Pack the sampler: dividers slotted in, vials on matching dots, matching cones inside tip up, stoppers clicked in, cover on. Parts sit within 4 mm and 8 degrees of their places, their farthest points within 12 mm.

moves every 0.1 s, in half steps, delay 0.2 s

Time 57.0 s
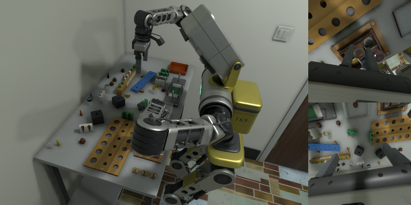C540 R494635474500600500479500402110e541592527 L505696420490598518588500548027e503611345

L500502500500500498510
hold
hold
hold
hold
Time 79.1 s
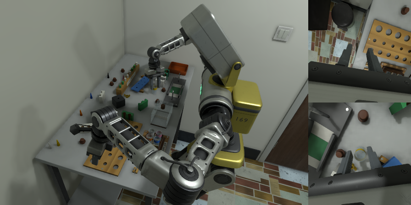C540 R514699520510598482412500452037e570629563 L459671369480598504521500598037e524622319

R500500500500500500496
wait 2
R500474498
R499446494
R500426476
R501420455
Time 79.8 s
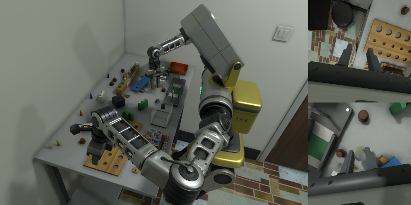C540 R514697520510598482412500452027e571628563 L459671369480598504521500598037e524622319

R500426427e467458483
R500440403e449450474
R500458387e433452464
R500474378e426454455
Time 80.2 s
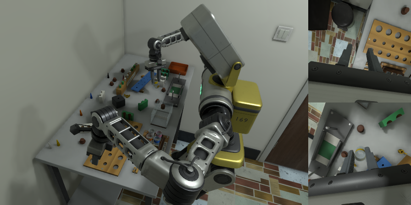C540 R513681510510598482412500452027e568622561 L459671369480598504521500598037e524622319

R500486376
R500494376
R498500377
R498502375e421468416
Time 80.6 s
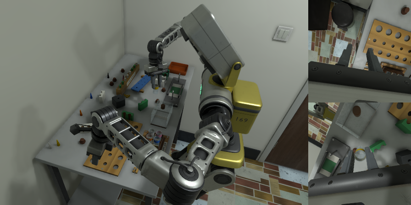C540 R514674485510598483412500452027e552612551 L459671369480598504521500598037e524622319

R498500375e426470405
R498500375e433478400
R498500375e440486394
R498502375e450490391
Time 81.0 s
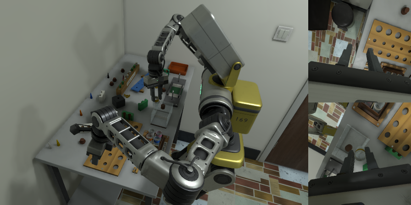C540 R514674458510598483412501452027e534605533 L459670369480598504521500598037e524622319

R498502375e459494387
R498504377
R497514383
R497526395
